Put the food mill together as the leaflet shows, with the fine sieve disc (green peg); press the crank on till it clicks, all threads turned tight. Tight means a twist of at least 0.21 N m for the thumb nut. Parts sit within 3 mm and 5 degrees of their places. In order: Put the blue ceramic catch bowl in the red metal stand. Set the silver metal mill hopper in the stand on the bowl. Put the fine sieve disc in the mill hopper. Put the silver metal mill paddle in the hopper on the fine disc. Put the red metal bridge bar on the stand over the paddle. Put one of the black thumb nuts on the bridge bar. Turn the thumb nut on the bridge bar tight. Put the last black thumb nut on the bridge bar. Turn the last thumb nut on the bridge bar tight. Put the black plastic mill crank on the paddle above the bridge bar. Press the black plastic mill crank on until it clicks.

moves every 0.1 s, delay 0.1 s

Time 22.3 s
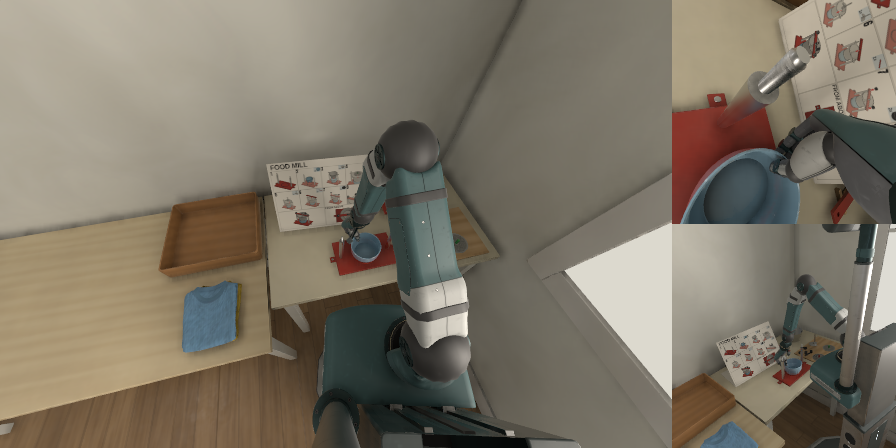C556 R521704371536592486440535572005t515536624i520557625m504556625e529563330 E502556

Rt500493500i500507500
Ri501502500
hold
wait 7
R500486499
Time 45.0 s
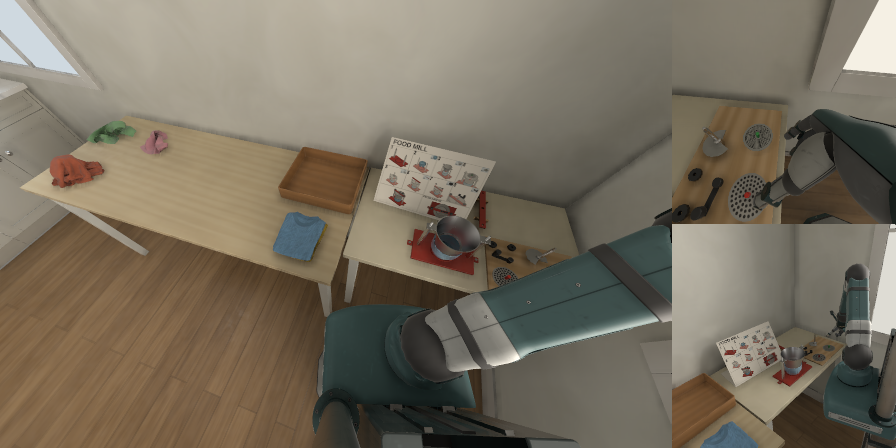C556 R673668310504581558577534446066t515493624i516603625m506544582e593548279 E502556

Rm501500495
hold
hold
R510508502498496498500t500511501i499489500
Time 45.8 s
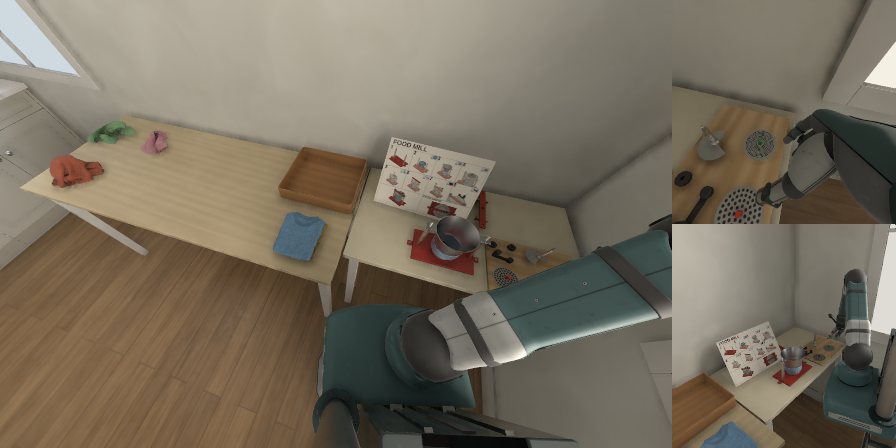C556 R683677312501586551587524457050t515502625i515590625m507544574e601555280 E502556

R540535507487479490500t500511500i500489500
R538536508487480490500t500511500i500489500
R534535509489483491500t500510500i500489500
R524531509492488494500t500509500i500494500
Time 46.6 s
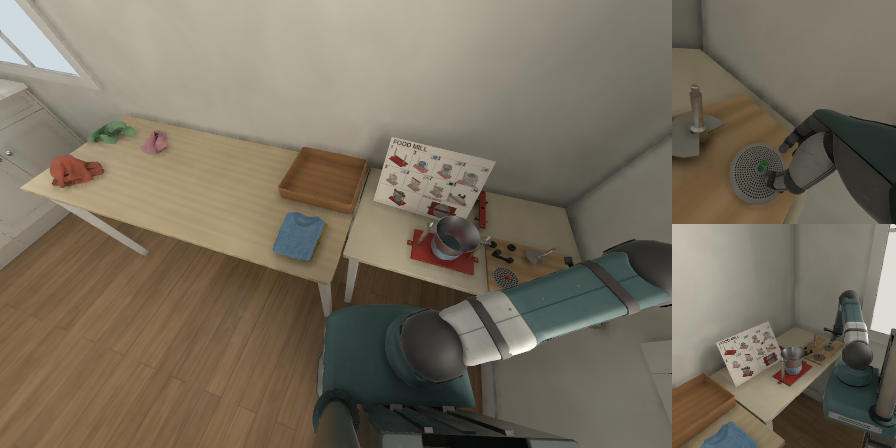C556 R705701317502596527600501492019t515522624i515567625m507544574e620585286 E502556

Rt500505499i500496499
R500501501t500501500i500501500
R501507503
R501514505500499500500
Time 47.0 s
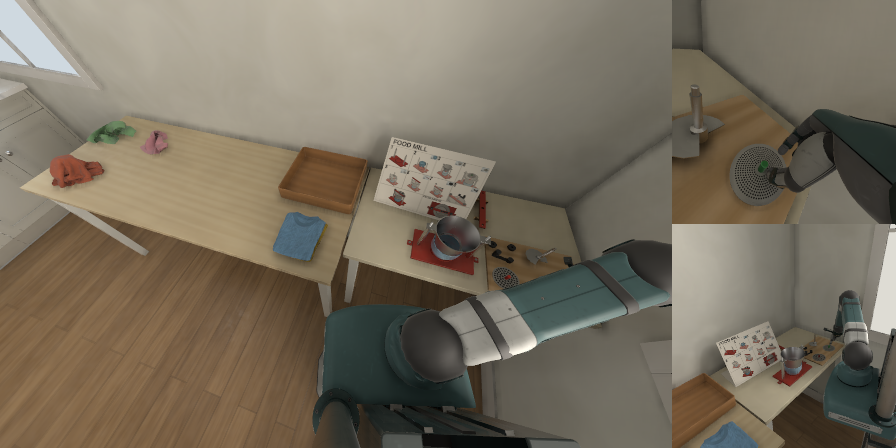C556 R705702317502596528600500492014t515526624i516566625m506544574e620585286 E502556

R501517506
R501515506500499499500
R500512505
R500510504500499500500
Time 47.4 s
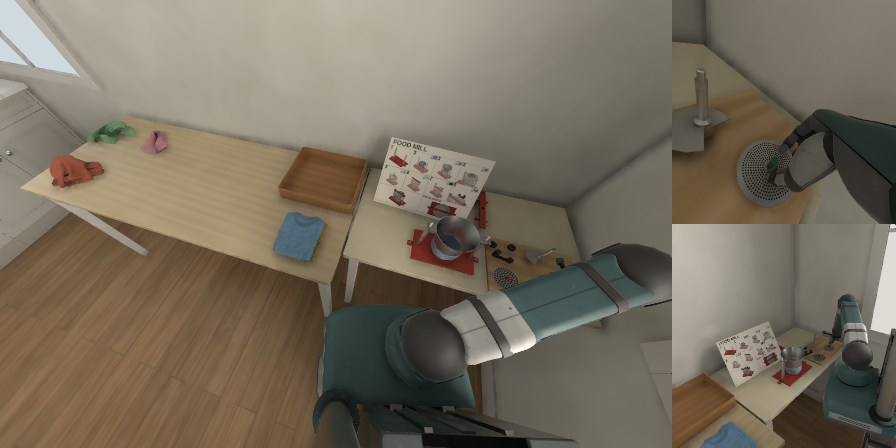C556 R705709320502596527600500494016t515525624i516568625m506544574e622590288 E502556

R501506503
hold
hold
Rt500505500i500495500
hold
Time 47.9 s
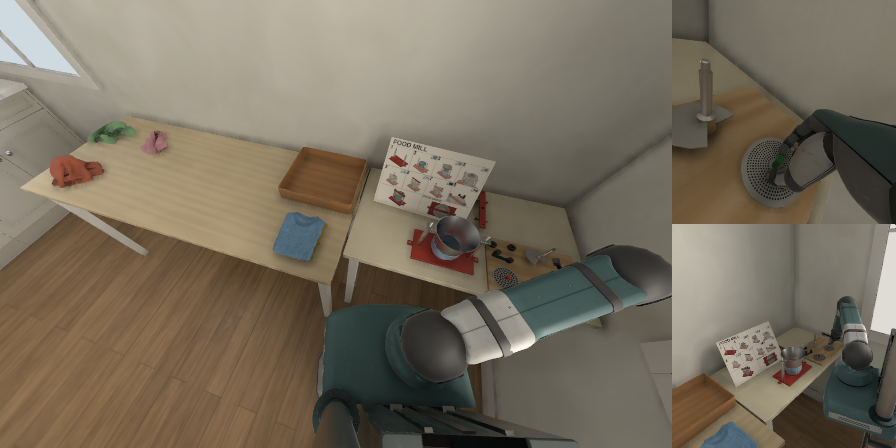C556 R706711321502596527600500494016t515525624i516568625m506544574e622593289 E502556

Rt500505500i500495500
Rt500505500i500494500
Rt500504500i500495500
Rt500504500i500494500
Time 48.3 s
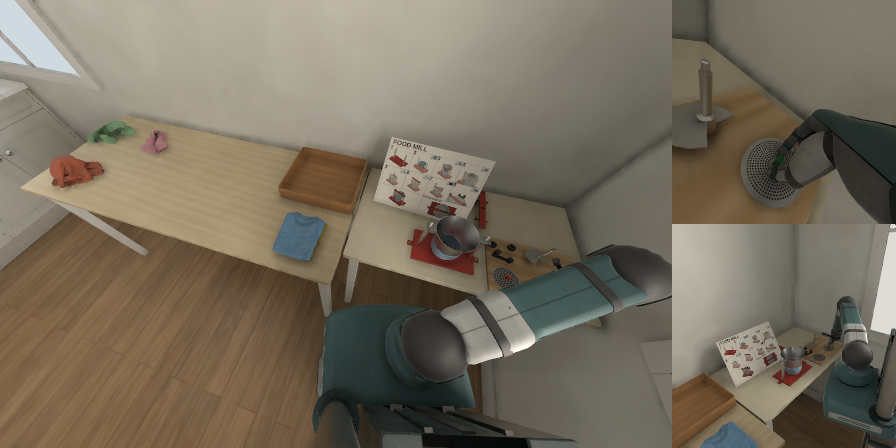C556 R706711321502596527600500494007t515531624i516562626m506544574e622593288 E502556

Rt500505500i501494500
Rt500505500i501494500
Rt500503499i501496499
Rt500507497i501492496m501500498
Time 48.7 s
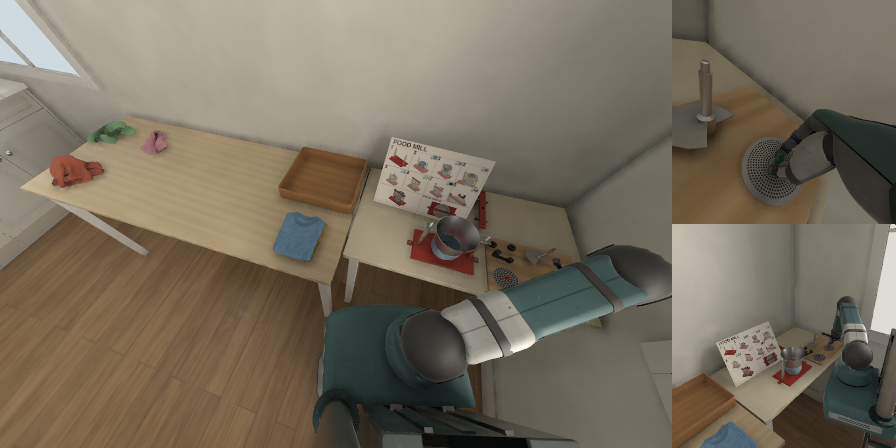C556 R706711321502596527600500494002t515534625i516557627m506544574e622593288 E502556

Rt501512496i502488495m501500497
Rt501512496
Rt502513496m500500497
Rm500500497
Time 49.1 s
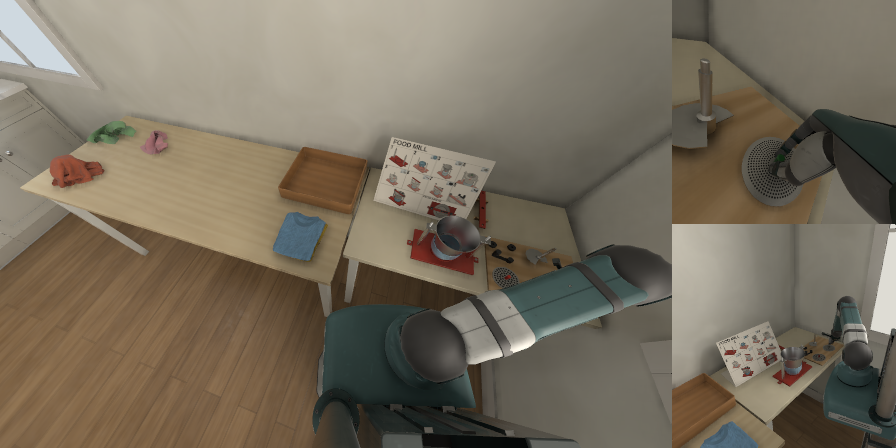C556 R706711321502596527600500494000t515534624i517556625m507544572e622593288 E502556

Ri501488496m500500497
hold
Rt502512496m500500497
R500497500
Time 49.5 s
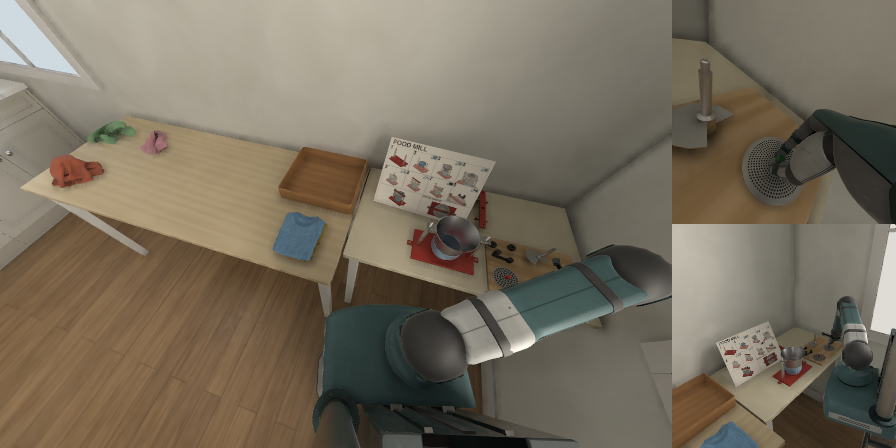C556 R706711321502596527600500494000t515535624i516556626m507544568e622593288 E502556

R500486500
R497473501m500500497
R487462505500499500500
R475458510500497500500
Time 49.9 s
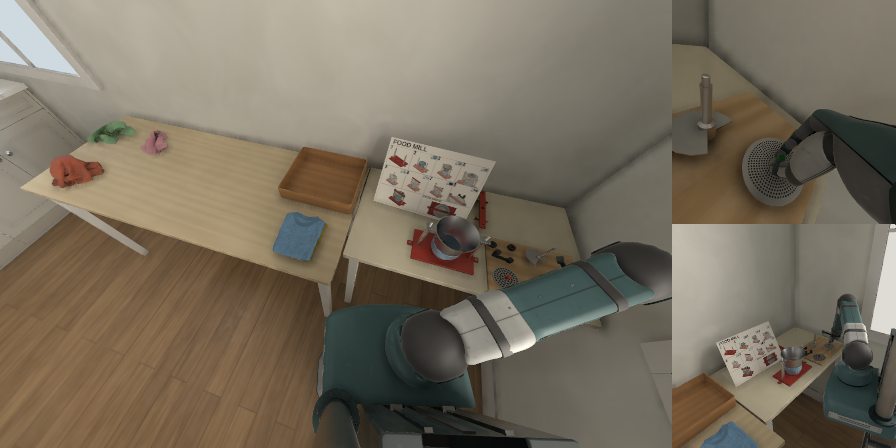C556 R705705321502596528600500494000t515535624i516556626m507544566e620588288 E502556

R465459515500496500500m500501498
R459462518500495501500
R456465520500494501500
R454468521500493500500
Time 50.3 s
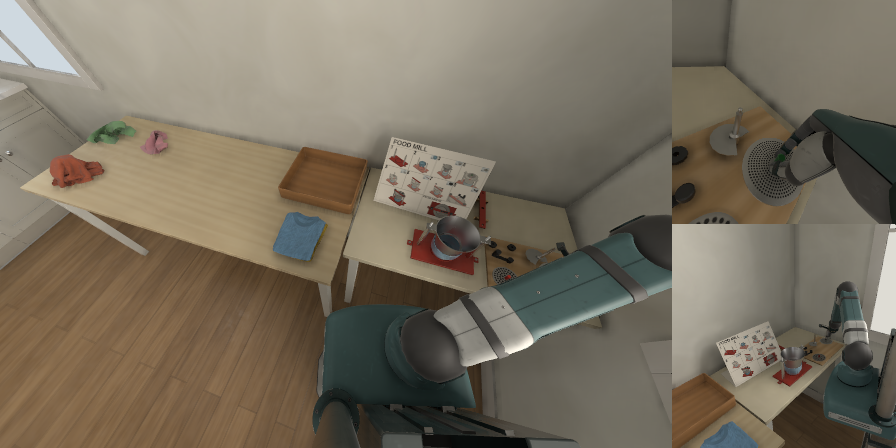C556 R692688326501596528600500499000t515535624i516556626m507545563e611570289 E502556

R452470522500492500500
R451472522500492501500
R451473523500492501500
R451475523500491501500
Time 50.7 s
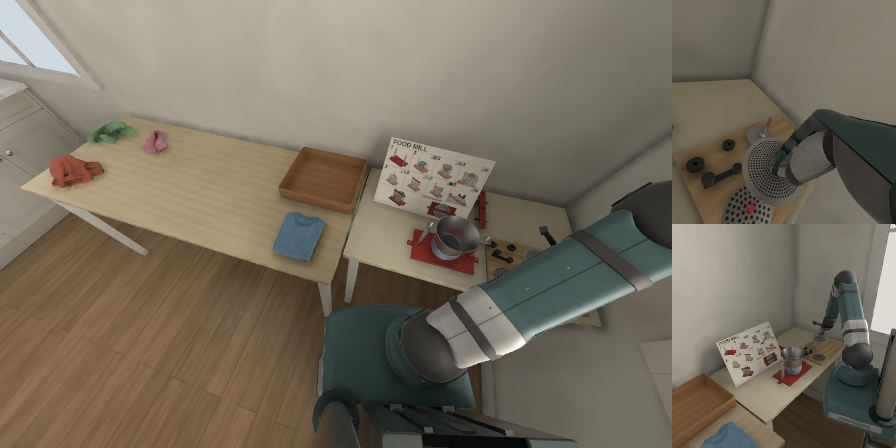C556 R672675334498596528599499510001t515535624i516556626m507545563e597555291 E502556

R449477524500491501500
R448479525500490501500
R448482526500489501500
R447486527500489501500
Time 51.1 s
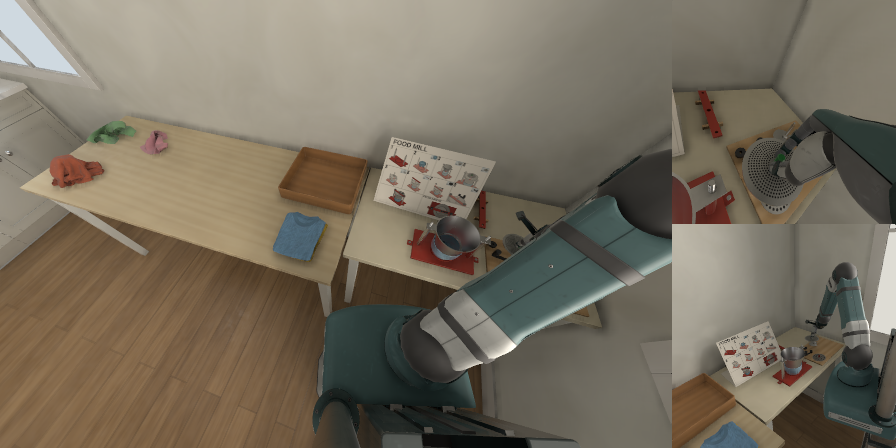C556 R651665344494596527597499523001t515535624i516556626m507545563e582545290 E502556

R446494527500488501500
R446503527500487500500
R450517526500488500500
R456530524500489501500
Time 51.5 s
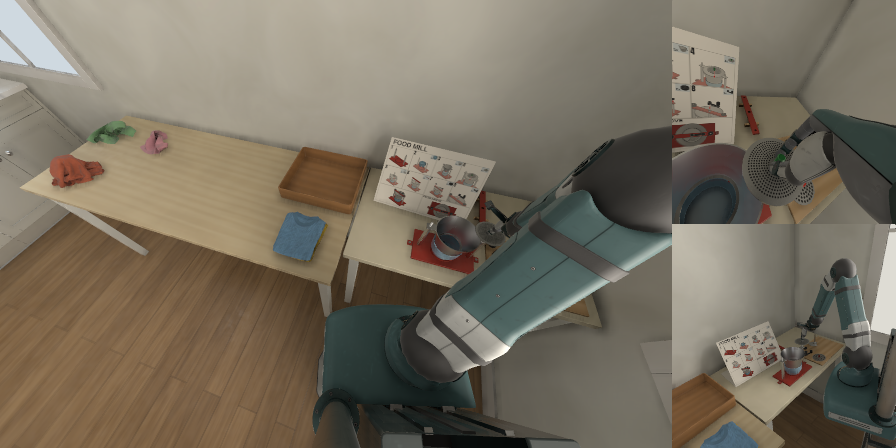C556 R629662354490596525592499540001t515535624i516556626m507545563e572540291 E502556

R467543519500492501500
R477549512500495501500
R487542507
R494530503500499500500
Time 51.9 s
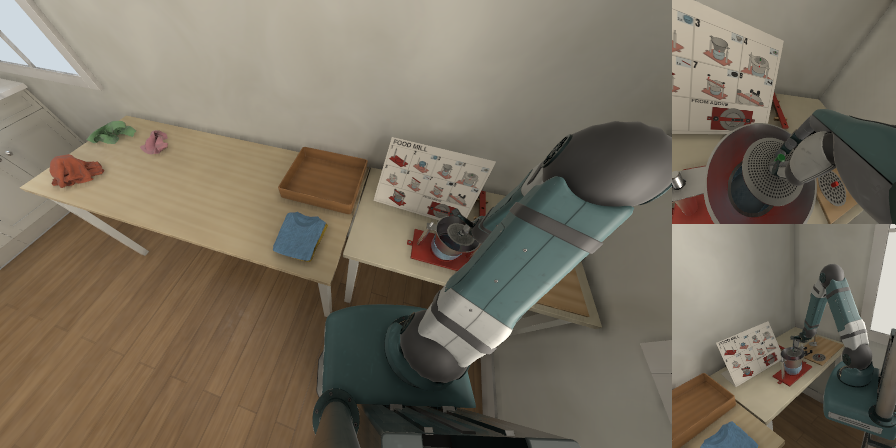C556 R615678361486596524586500550001t515535624i516556626m507545563e576548304 E502556

R497516501
hold
hold
hold
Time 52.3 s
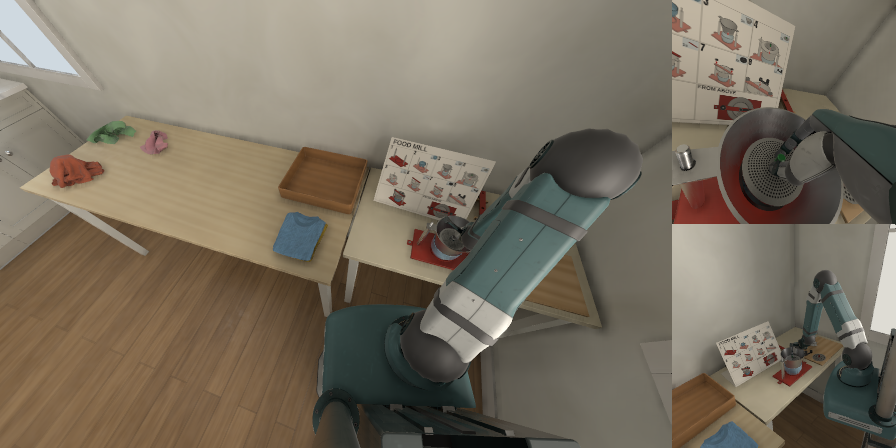C556 R613687362486596524586500551001t515535624i516556626m507545563e580554310 E502556

R500502500501498497500
R499506501502497495500
R499509501502498496500
R500510500
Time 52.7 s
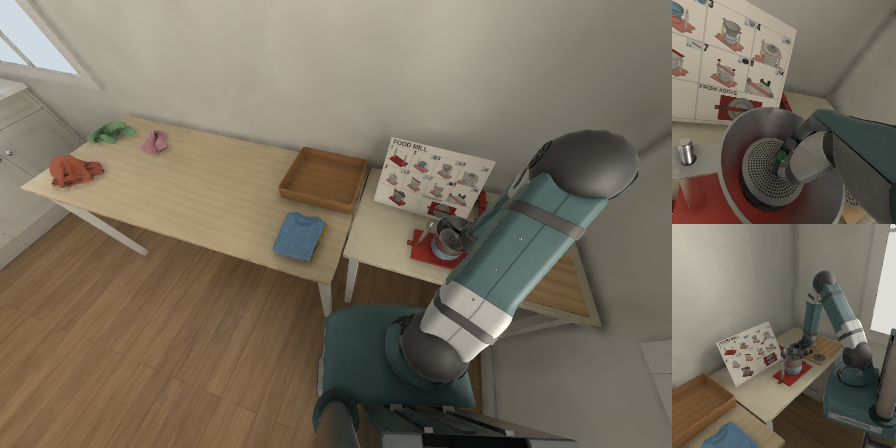C556 R613688362489596525584496553001t515535624i516556626m507545563e581555311 E502556

R500511500
R500511500
R500511500
R500510500t502511497i502487495
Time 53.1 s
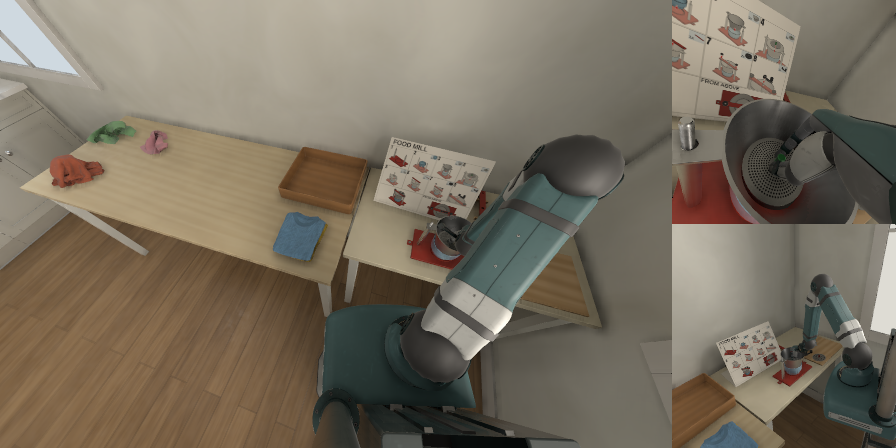C556 R613693362490596525584495554001t515535624i516556626m507545563e583559314 E502556

R500506500
hold
hold
hold
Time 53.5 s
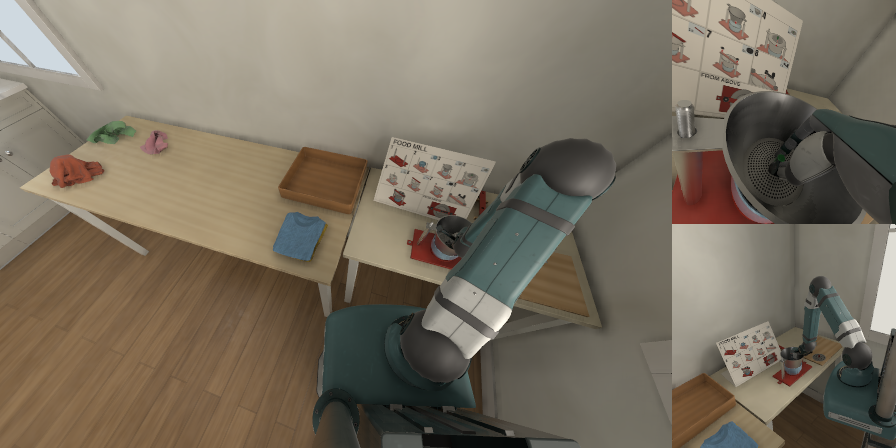C556 R613695362490596526584494554001t515535624i516556626m507545563e584561316 E502556

Rt501509498i501491497
Rt500503499i500497499
Rt500499500i500501500
Rt500497500i500503500
Rt500495500i499505500
Rt500493500i499509500m500499505
Rt500493500i499506500m500499504
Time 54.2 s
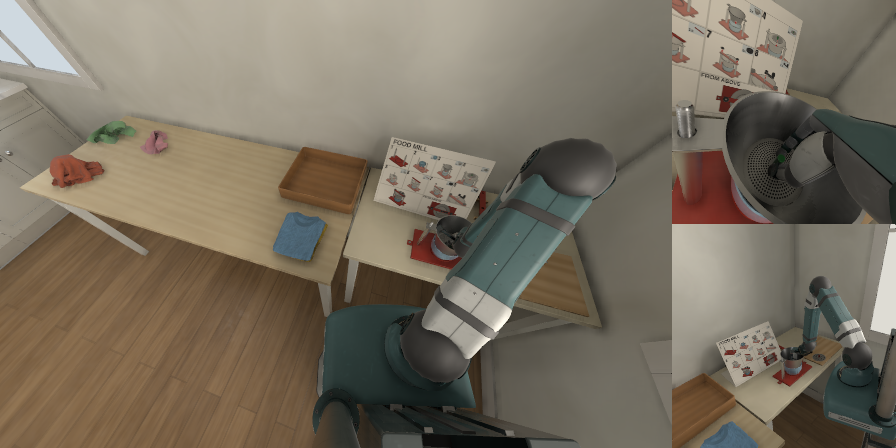C556 R613695362490596525584494554007t515531624i516560626m507545563e584561316 E502556

Rt500494500m500499508
Rm500500505
hold
Rm499500502
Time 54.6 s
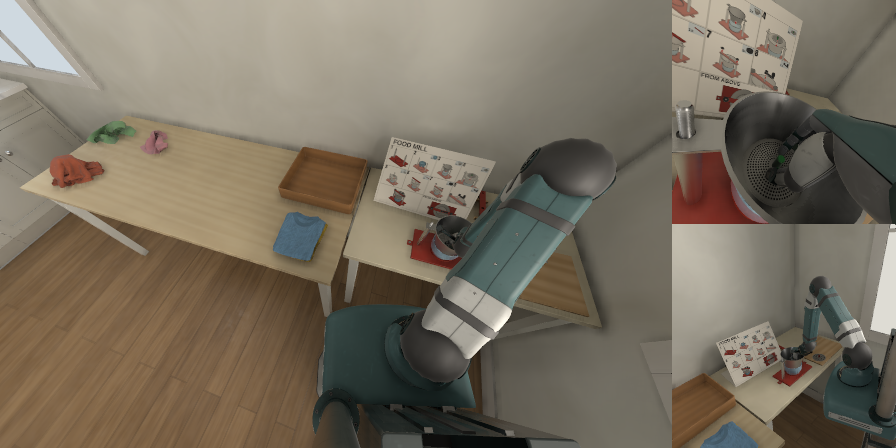C556 R613695362490596525584495554014t515525624i515565626m507544571e584561316 E502556

Rm499500502
Rt499499500m500500502
R500498500t499500500m500500502
R500487500m500500502
R502474500t500503500
R509464498501503500500t500504500
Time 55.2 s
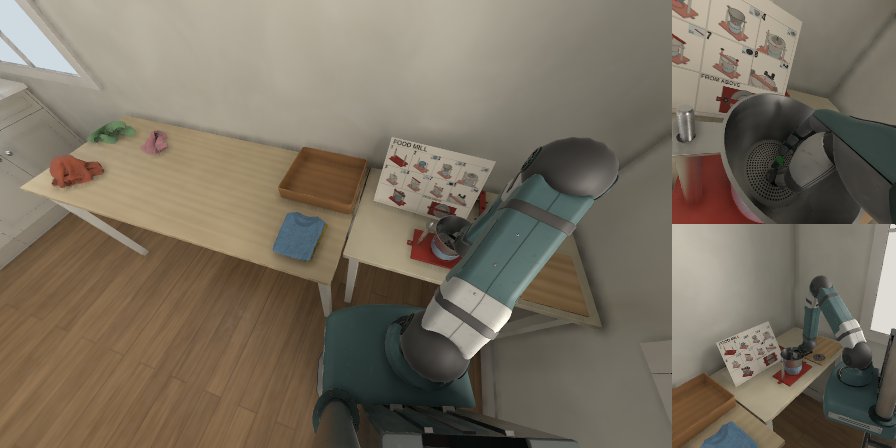C556 R613693362490596525584495554014t515525624i515565626m506543573e583559314 E502556

R519459496502506501500t500499500i500503499
R532460494503509501500t500498500
R542463493504512501500i500503500
R549470491505514502500
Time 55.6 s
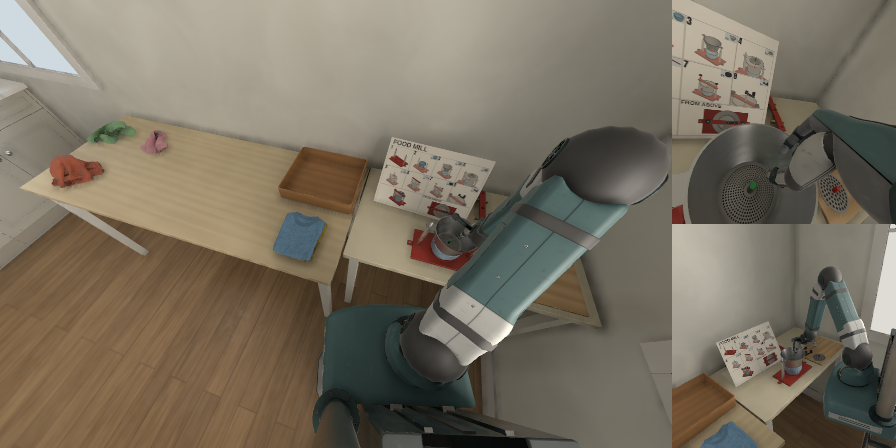C556 R621677361492595529588494547014t515526624i515567625m506544574e578549303 E502556

R553477489505515502500
R556487486505516502500
R557497484505516503500
R557505483505516503500
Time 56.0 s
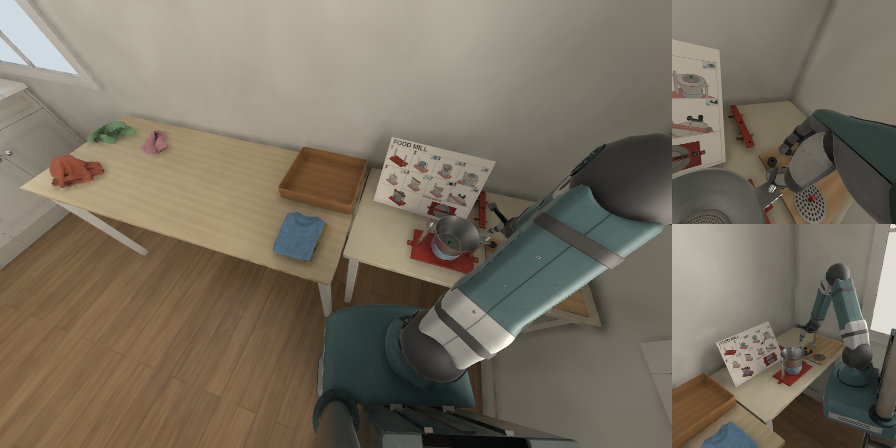C556 R643666357496593537597494525016t515525624i515568626m506544574e582547296 E502556

R557511481505515502500
R556515481505514501500
R556517481505513501500
R555519482504512501500
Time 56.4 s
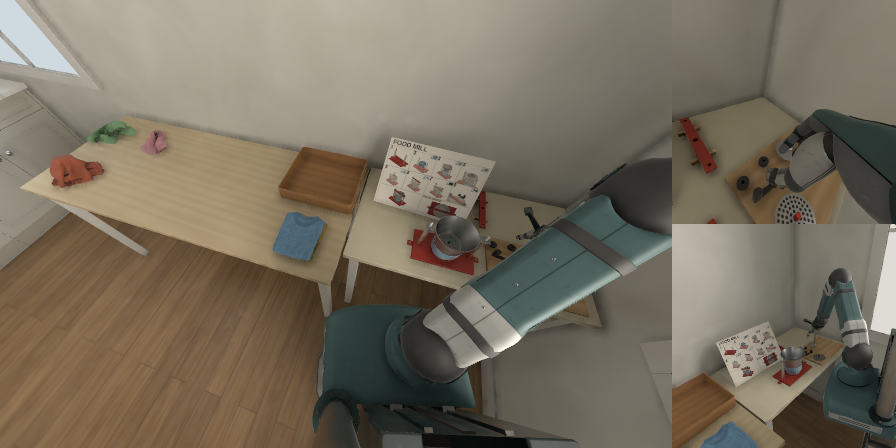C556 R667670351501589545600497503016t515525624i515568626m506544574e593554296 E502556

R555520483504511501500
R554522485504511500500
R552524487504509500500
R541523493503506499500
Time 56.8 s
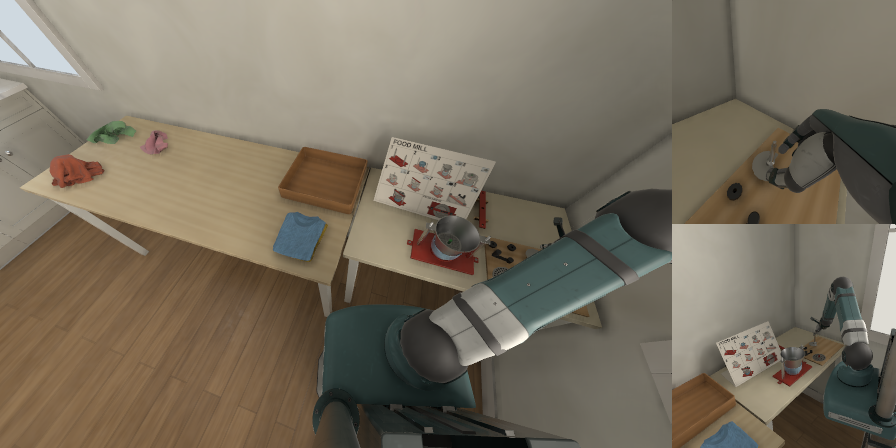C556 R691678344507587550599500486016t515525624i515568626m506544574e607567295 E502556

R528521499502504499500
R514513501
R505505500
hold
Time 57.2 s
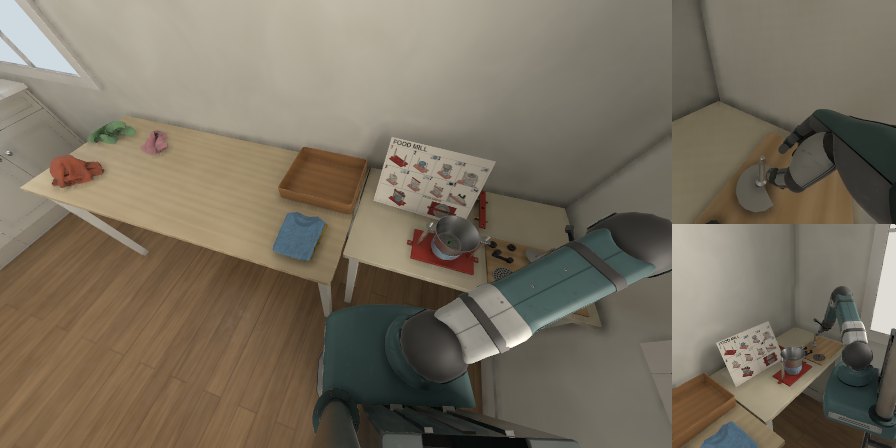C556 R704686343510585552598500479016t515525624i515568626m506544574e614579295 E502556

hold
R501507505500500500500
R503514510500499500500
R503516512
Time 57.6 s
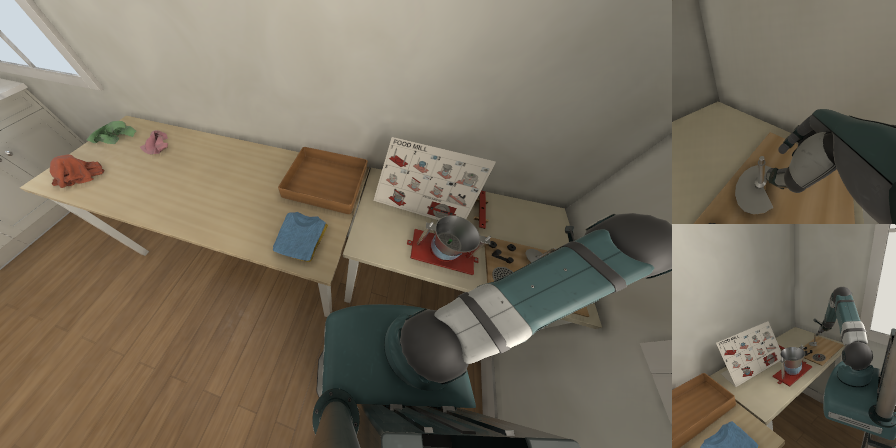C556 R705687344511585552598500480016t515525624i515568626m506544574e615580296 E502556

R503514511500499500500
R502512509500499499500
R501510507500499499500
R501506504
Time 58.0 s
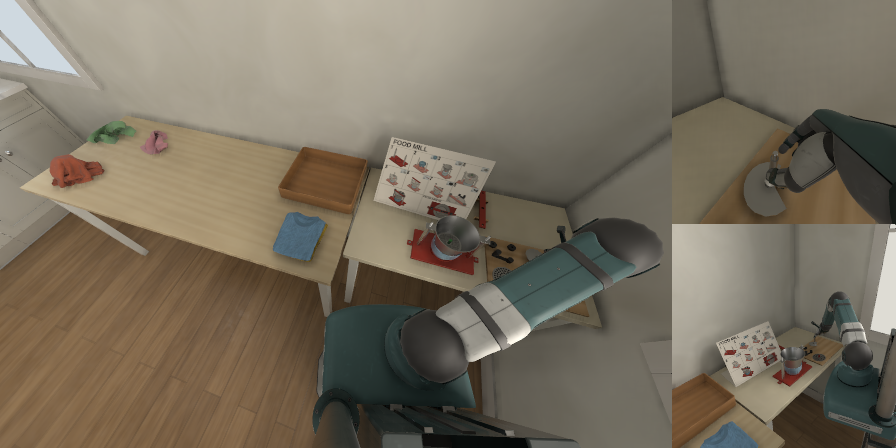C556 R706693349510585552598500482016t515525624i515568626m506544574e616587298 E502556

hold
hold
Rt500505500i500495500
hold
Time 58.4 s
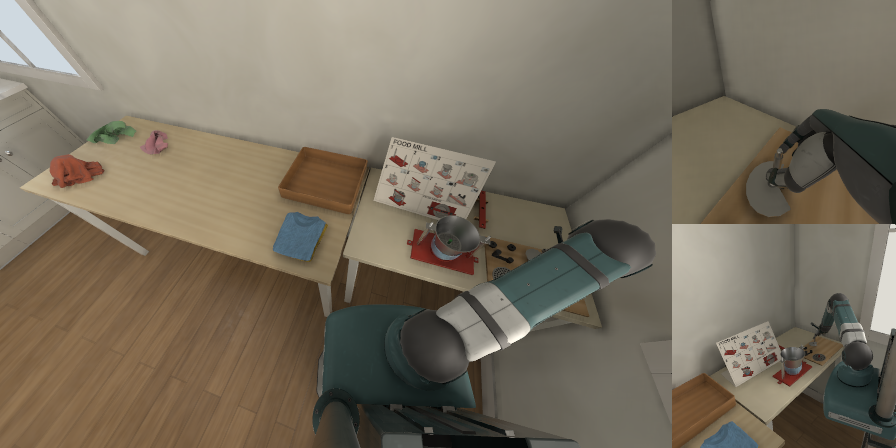C556 R706695350510585552598500482016t515525624i515568626m506544574e617589299 E502556

Ri500494500
Rt500504500i500494500
Ri500494500
Rt500504500i501494500
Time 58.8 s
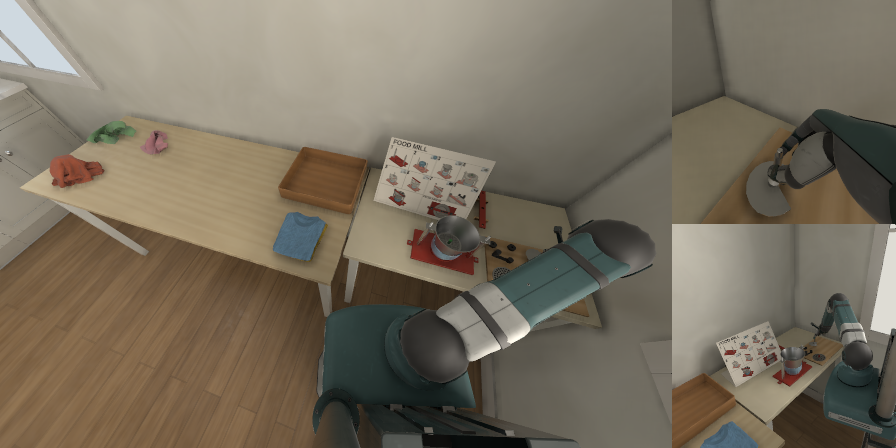C556 R706695350510585552598500482006t515531624i515561626m506544574e617589299 E502556

Rt500504500i501494500
Rt500504500i501494500
Rt500502500i500496499
Rt501507498i501492497m500500498
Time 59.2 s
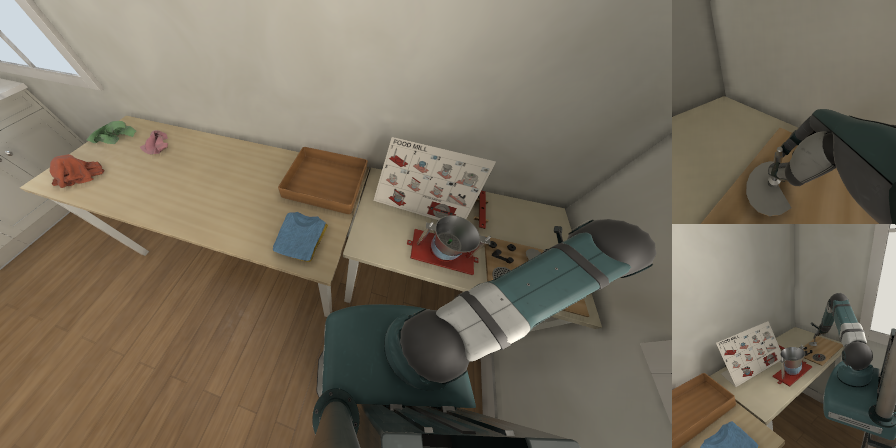C556 R706695350510585552598500482002t515533625i516556627m506544574e617589299 E502556

Rt501513495i502488494m500500497
Rt502516494i503486494m500500497
Rt502516495i503485495m500500497
Ri502485495m500500497
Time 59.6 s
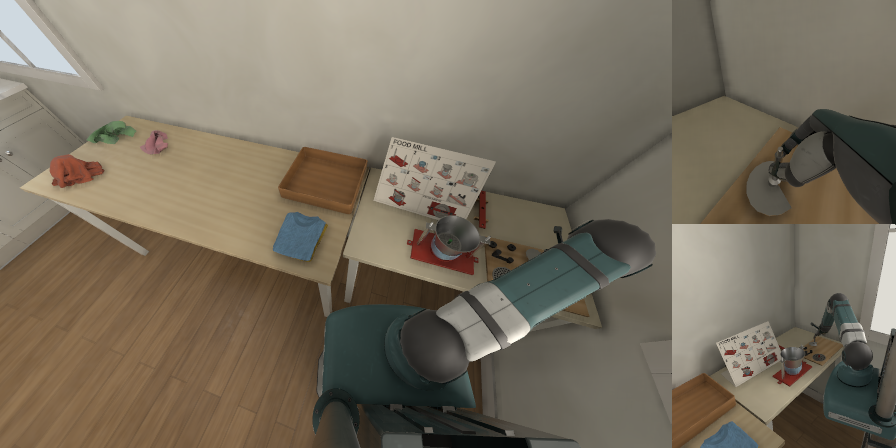C556 R706695350510585552598500482000t515534624i517555625m506544571e617589299 E502556

Rm500500497
Rt501512497i501487495m500500497
Rt501508498i501491497m500500497
R500498500t501507498i501493497m500500497
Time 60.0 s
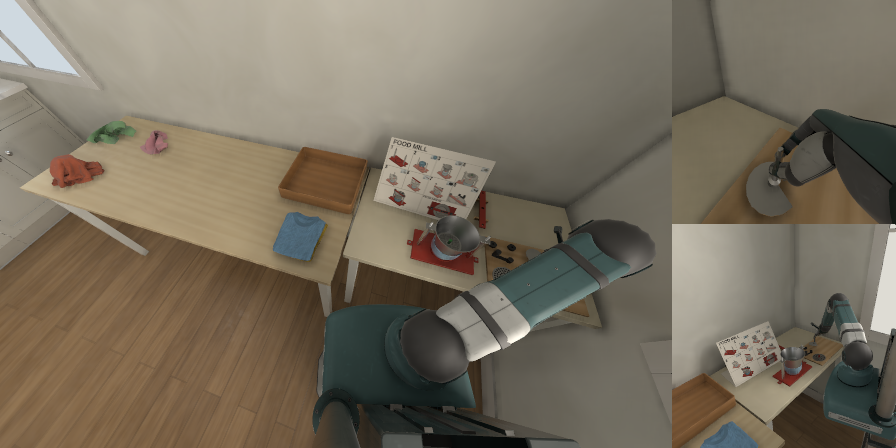C556 R706695350510585552598500482001t515534624i516555626m506544567e617589299 E502556

R500487500m500500497
R499474500m500501498
R495465500i501492498
R489461501500499500500t502509497i502491497
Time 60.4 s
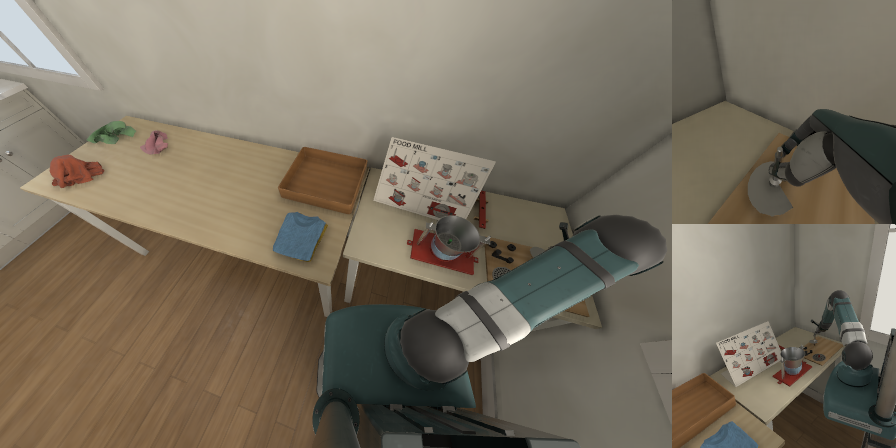C556 R706688349510585552598500482002t515534624i516556626m506545564e615585298 E502556

R477460503500498500500t502510497i502489496m500500499
R465461504500497501500t502512497i502488496
R457463504500496501500t502513496i502487495
R454465505500496500500t502515495i502486494m500500499
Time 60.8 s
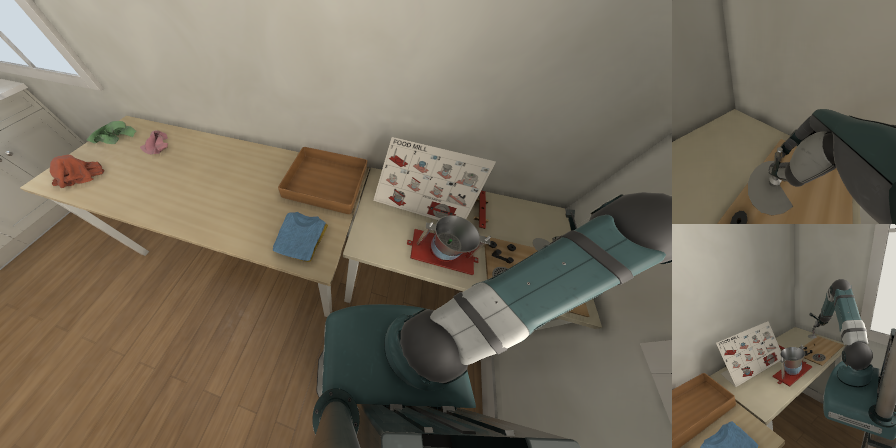C556 R695671350508585553599500485001t515534624i516555626m506545563e607569296 E502556

R452469506500495500500t502515495i502485494
R451472507499495501500
R449473508500494501500
R448475508500494500500
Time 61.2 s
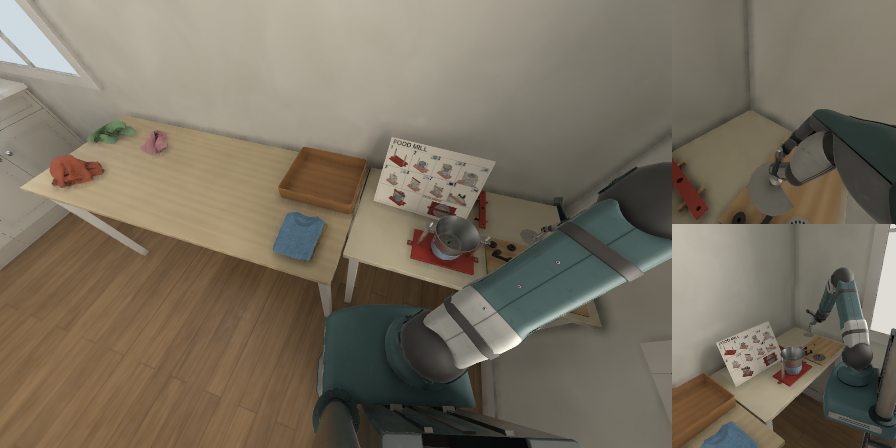C556 R674657352505585553600500492001t515534624i516555626m506545563e592553293 E502556

R447478508500493500500
R445482509500492501500
R444485511500492501500
R444489511500491501500
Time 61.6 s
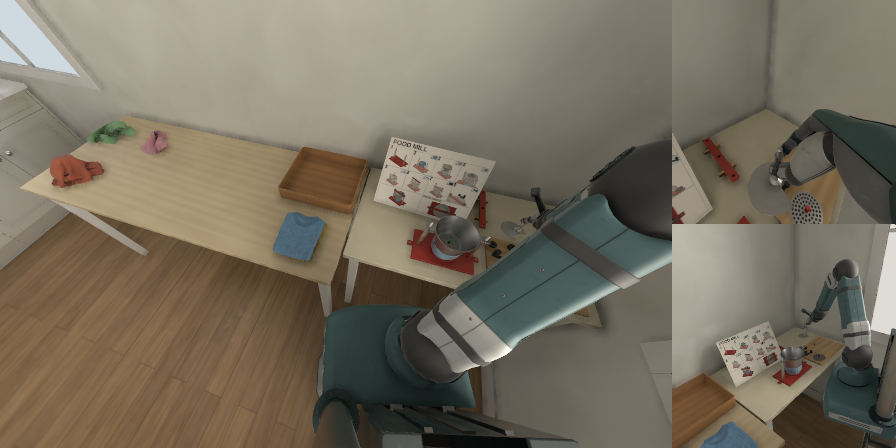C556 R651649355500584554600499502001t515534624i516555626m506545563e577542289 E502556

R443496512500490500500
R444504512500490501500
R447516511500490501500
R453528510499491501500
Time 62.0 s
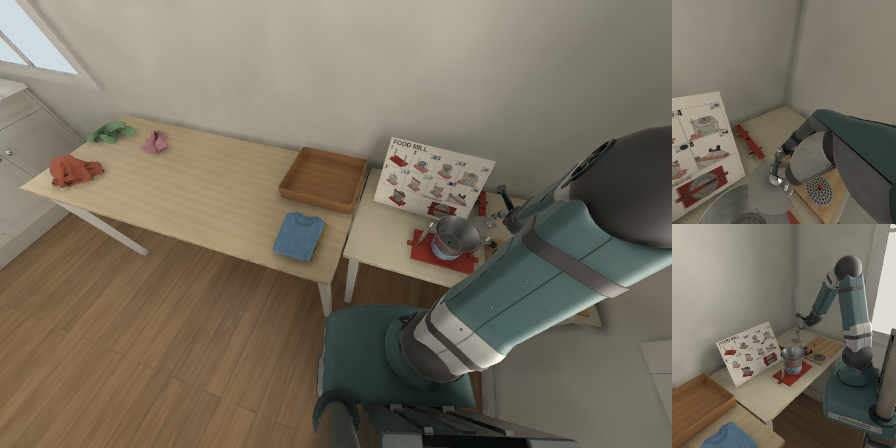C556 R628648359492585553599499516001t515534624i516555626m506545563e566537286 E502556

R464540508500493501500
R476546506500495500500
R486541504500497500500
R494530502
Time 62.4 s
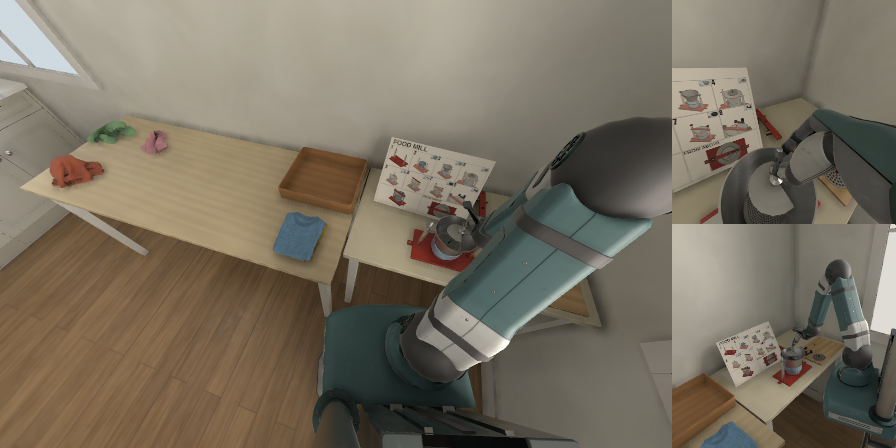C556 R614665361487585551597499525001t515534624i516555626m506545563e570541295 E502556

R497515501
hold
hold
hold
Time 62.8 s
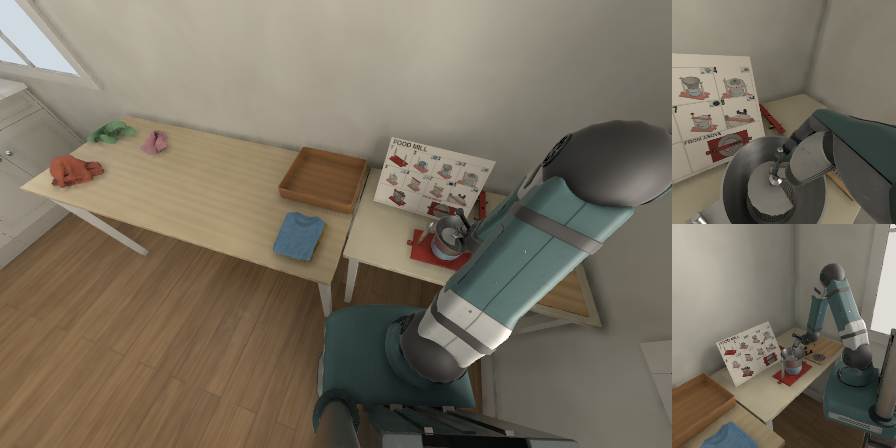C556 R613671362487585552597500526001t515534624i516555626m506545563e574546302 E502556

R501500500501501500500
R501502499502502500500
R500506499
R500509500501501500500
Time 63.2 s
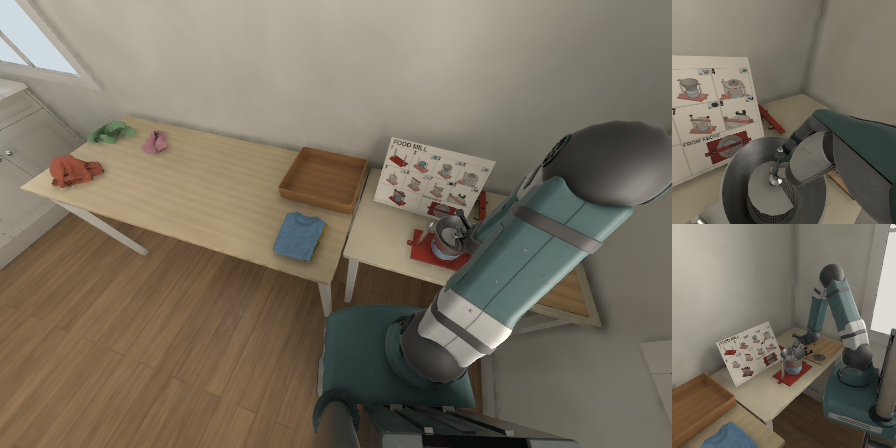C556 R614672362487584553597499524001t515534624i516555626m506545563e575546302 E502556

R500511500
R500511500
R500511500
R500510500
